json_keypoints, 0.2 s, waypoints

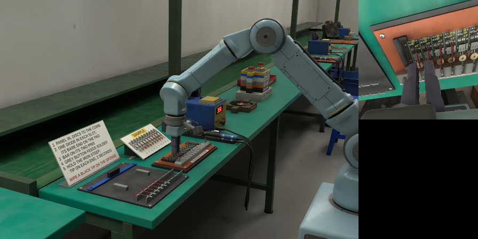R 621 65 45, 1 0 -100, 0 -100 0, 8. Base. Camera -7 1282 546, 43 -86 -28, -89 -45 1
{"arm": {"points": [620.7, 65.3, 164.9, 621.5, 78.9, 44.8, 621.4, 50.9, 44.9]}, "base": [0.0, 0.0, 0.000]}

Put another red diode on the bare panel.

{"arm": {"points": [603.9, 154.6, 163.3, 604.8, 169.2, 43.3, 604.6, 140.2, 43.3]}, "base": [0.0, -0.6, 0.000]}
